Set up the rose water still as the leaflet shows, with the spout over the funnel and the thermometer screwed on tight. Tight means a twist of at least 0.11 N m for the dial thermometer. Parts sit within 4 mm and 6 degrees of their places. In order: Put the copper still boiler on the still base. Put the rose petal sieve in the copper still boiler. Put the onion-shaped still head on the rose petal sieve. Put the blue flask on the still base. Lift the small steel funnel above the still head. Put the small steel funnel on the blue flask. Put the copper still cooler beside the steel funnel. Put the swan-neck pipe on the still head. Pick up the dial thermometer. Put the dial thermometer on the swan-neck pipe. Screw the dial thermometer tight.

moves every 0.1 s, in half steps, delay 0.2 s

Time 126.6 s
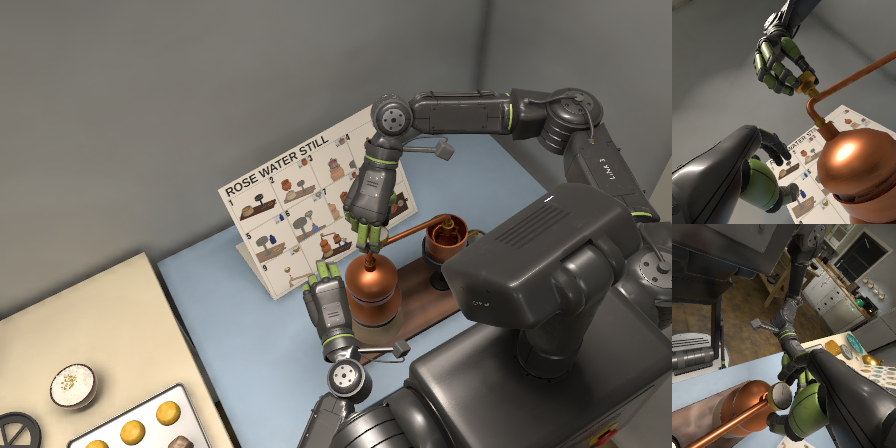C554 R500737416499600499467499406046t515517624i524577626m507577625r490540566l479539559e579695438 L475761407478557579512582444032t515476625i523430625m506430625r490460566l479461559e458762285

R504498499502452499500
R502500499502480499500
hold
hold
R504498501t500501500i500498500m500499500
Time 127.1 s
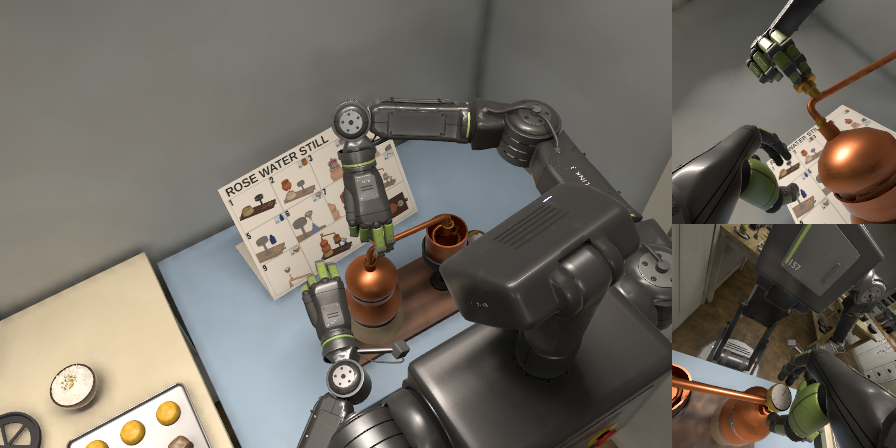C554 R500737415499600499523499403046t515517624i524577626m507577625r490540566l479539559e565695434 L475761406478557579512582444032t515476625i523430625m506430625r490460566l479461559e458762285

R504496501500500500500t500505500i500495500m500495500
R504494501i500494500
Rt500505500i500494500m500495500
Rt500505500i500494500m500495500
Ri500494500m500495500
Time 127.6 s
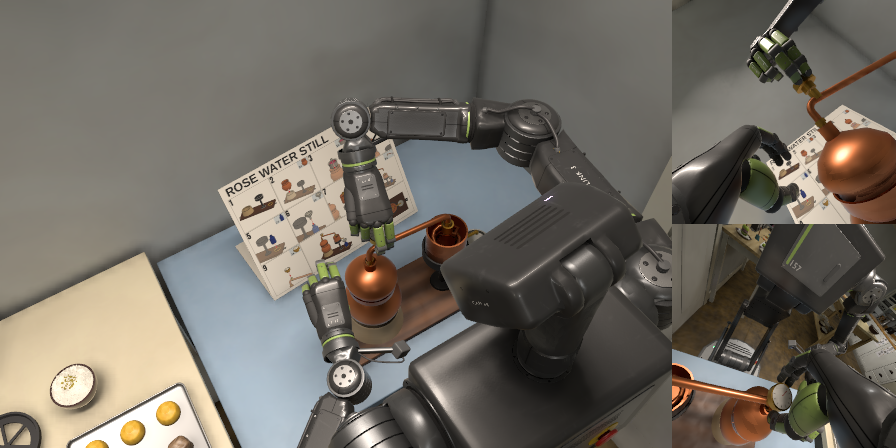C554 R501736416499600499523499403038t515520625i524573626m507573625r490540566l479539560e565695434 L475761407478557579512582444032t515476625i523430625m506430625r490460566l479461559e458762285

Rt500502499i500498499m500499499
R504500499499504498500t501508498i499497499m500498499r500500499l500500499
R504500499499512498500t501514497i499495498m500496498r500500497l500500497
R502498499500528500500t501515497i499493498m499494498l501500497e523496508
R502498499501548502500i499492498m499493498r500500497
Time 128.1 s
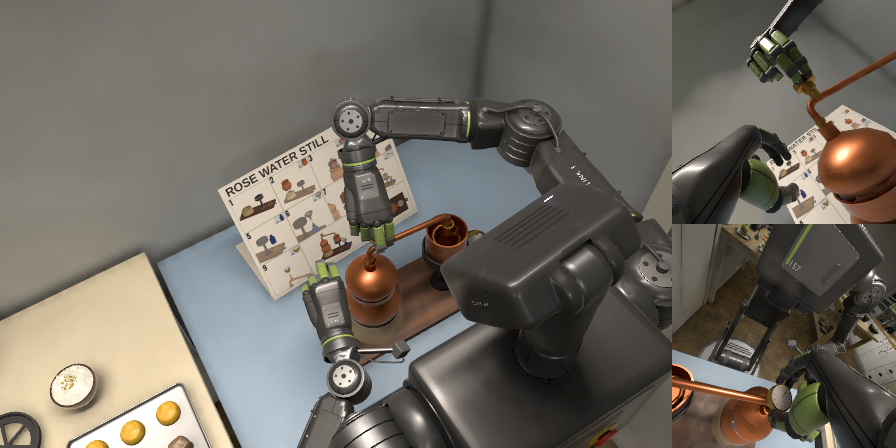C554 R501736416500600499522499402033t515522624i524569625m507571625r490540566l479539559e565695434 L475761407478557579512582444032t515476625i523430625m506430625r490460566l479461559e458762285

R502498499501572502500r500500497l501501497
R502498499501592502500t502514497e583498521
R502500499501598502500r500500497l500500498
R502500499501598502500r500501497l500500498e582478509
R501500498500598500500
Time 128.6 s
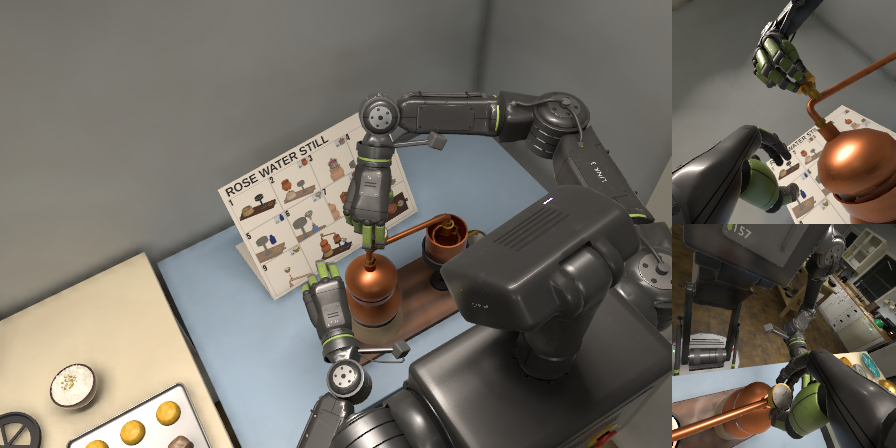C554 R501736416500600500468500405031t515523624i524568625m506570625r490540561l479540555e579695438 L475761407478557579512582444032t515476625i523430625m506430625r490460566l479461559e458763285

R501500498498594501500e560452497
R501500498499584502500r500501498l500501499
R501500498501578502500
R500498500500574500500e507446489
R500498500500572500500r499501499l500501499e494442487
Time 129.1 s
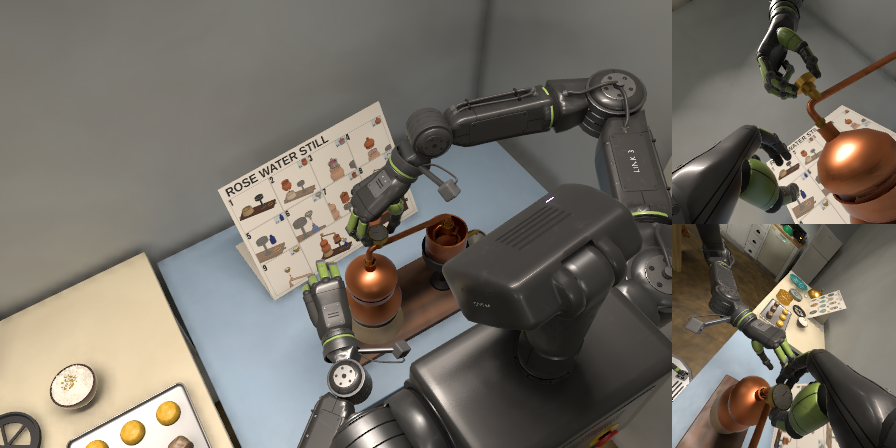C554 R501737416499600500406500465031t515523624i524568625m506570625r490541558l479540553e597684438 L475761407478557579512582444032t515476625i523430625m506430625r490460566l479461559e458762285

R501500498500572500500
R501500498500576500500
R500500500500582500500e449472490
R500500500500590500500
R502500499500598500500
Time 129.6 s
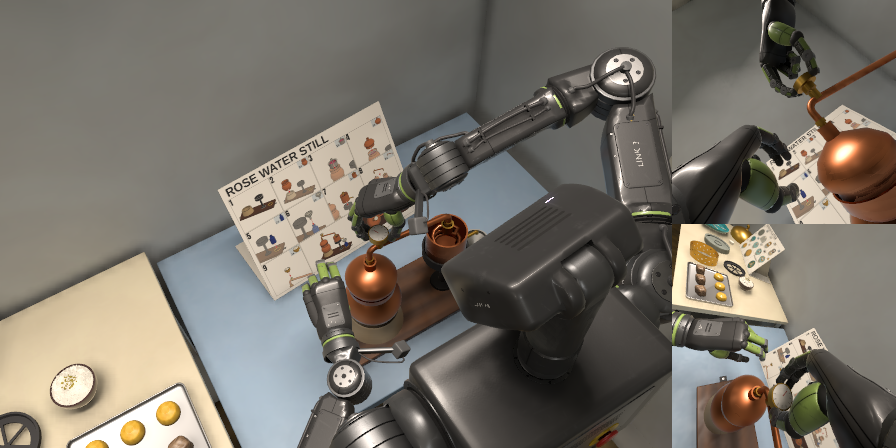C554 R501737416500600501406500533031t515523624i524569625m506570625r490542556l478541551e594672435 L475761407478557579512582444032t515476625i523430625m506430625r490460566l479461559e458762285

R502500499500600500500e407476474
R502500499500602500500
R502500499500596500500
R504500499499582498500e427498472
R504500499499562498500
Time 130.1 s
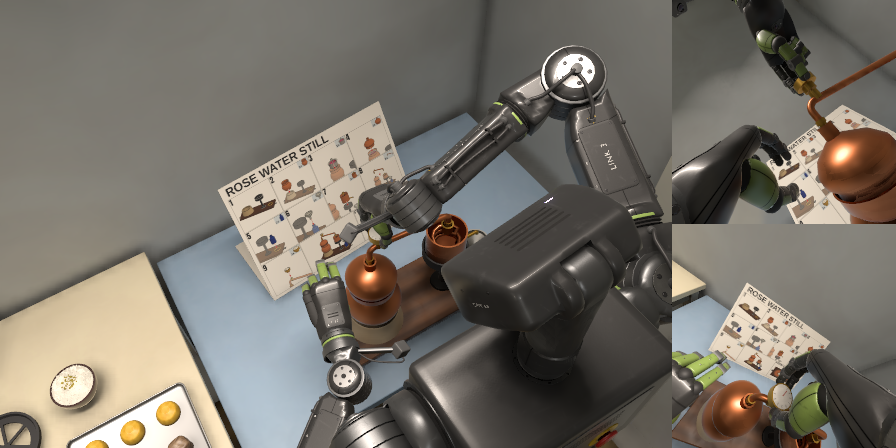C554 R500737416500600501467499594031t515523624i524568625m506570625r490542556l478541551e572666430 L475761407478557579512582444032t515476625i523430625m506430625r490460566l479461559e458763285

R504498499500532500500
hold
hold
hold
R501500496
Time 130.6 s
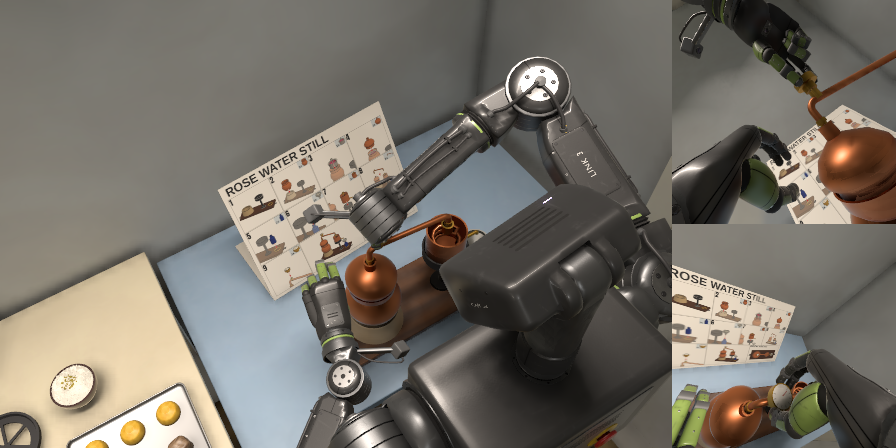C554 R500737416501600501513499599031t515523624i524568625m506570625r490542556l478541551e561666426 L475761407478557579512582444032t515476625i523430625m506430625r490460566l479461559e458762285

R500500494t500511498i499494499m501496499r500501500
Rt500504500i500498500m500498500
R501500498499498498500t500499500i500501500m500501500r500499500
R502500499t500497500i500503500m500503500r500499500
R502500499500496500500t500495500i500505500m500505500
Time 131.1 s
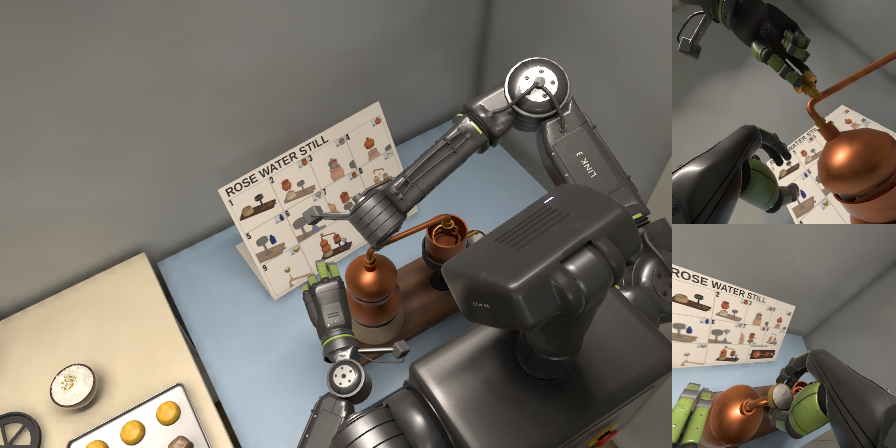C554 R500737416501600501512499599033t515522624i524569625m506570625r490543556l478541551e561666425 L475761407478557579512582444032t515476625i523430625m506430625r490460566l479461559e458762285

R504500501500474500500t500494500i500507500m500506500r500500503l500499501
R506498500500450500500t500496500i500505500m500504500r500499504l501498505
R506496500500426500500t500499500r500499507l500499504
R504496501501410502500l500499503e582502530
R502498499499404502500r500500504l500500502
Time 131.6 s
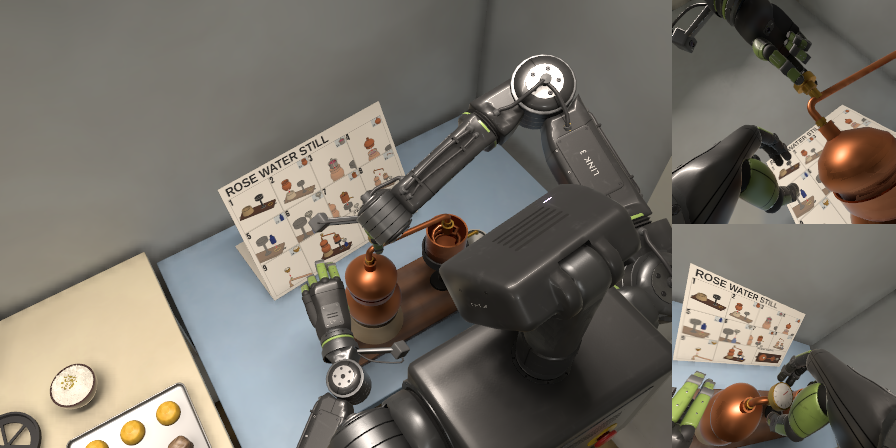C554 R500737416502600501493499600045t515517624i524576625m506577625r490541559l478540553e565666427 L475761406478557579512582444032t515476625i523430625m506430625r490460566l479461559e458762285

R502498499498402501500r500500502
R502498499500402500500r500500502l501500502e590526521
R502498499501406502500
R501496498499416502500l500500502e556510504
R502496499499426502500l500500502
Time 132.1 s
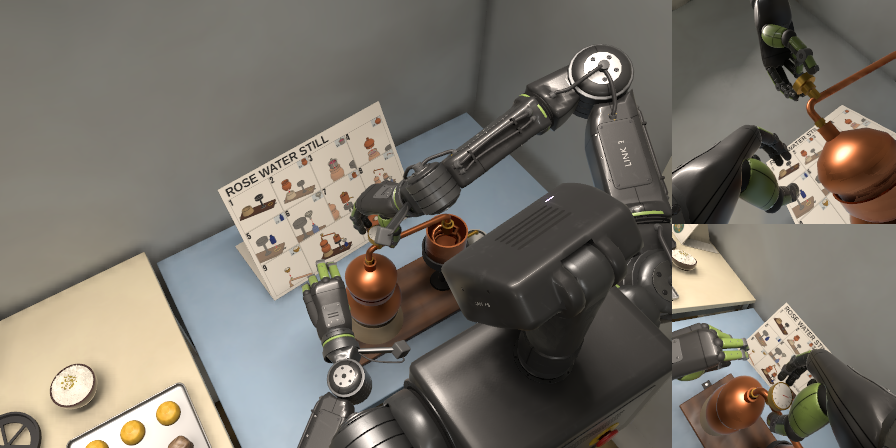C554 R501737416501600501418500557045t515517624i524577625m506577625r490540565l478540557e588670434 L475761407478557579512582444032t515476625i523430625m506430625r490460566l479461559e458762285

R500496500501430502500
R500498500500432500500
R500498500500432500500e498562515
R502500499500430500500
R504500499500422500500
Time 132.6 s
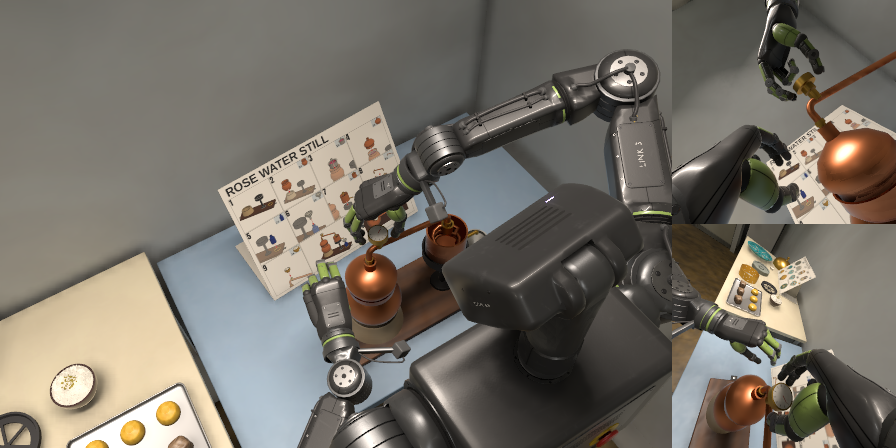C554 R500737416500600501401500488045t515517624i524577625m506577625r490541566l478539560e597675436 L475761407478557579512582444032t515476625i523430625m506430625r490460566l479461559e458762285

R501498498500416500500
R501498498500410500500
R501498498500404500500e424526496
R501500498500402500500
R501500498502404499500
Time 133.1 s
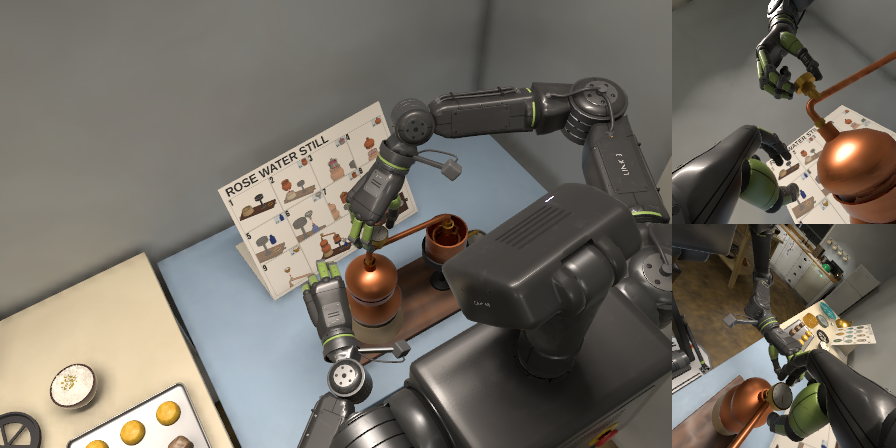C554 R501737416499600500436499423045t515517624i524577625m506577625r490541566l478539560e589691439 L475761407478557579512582444032t515476625i523430625m506430625r490460566l479461559e458762285

R502498499502418499500e421498480
R504498499502434499500
R504498499502462499500
hold
hold
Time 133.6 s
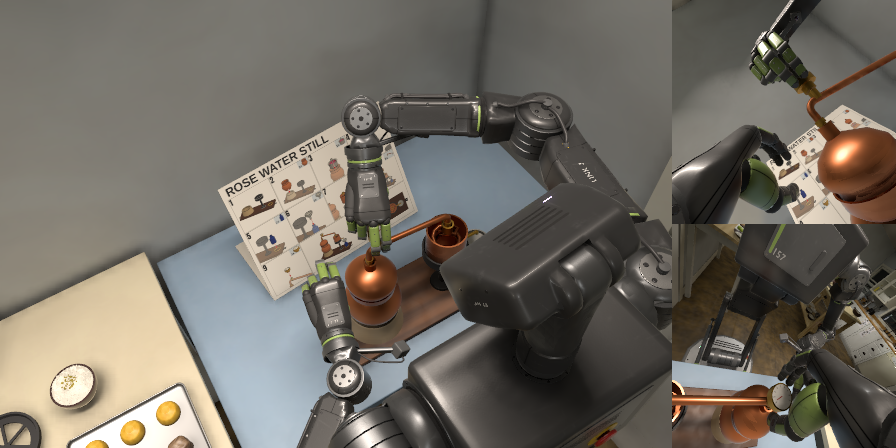C554 R501737416499600498512498401045t515517624i524577625m506577625r490541566l478539560e568693435 L475761407478557579512582444032t515476625i523430625m506430625r490460566l479461559e458762285

hold
hold
Rt500505500i500495500m500495500
R501496498502498499500
Rt500505500i500495500m500495500
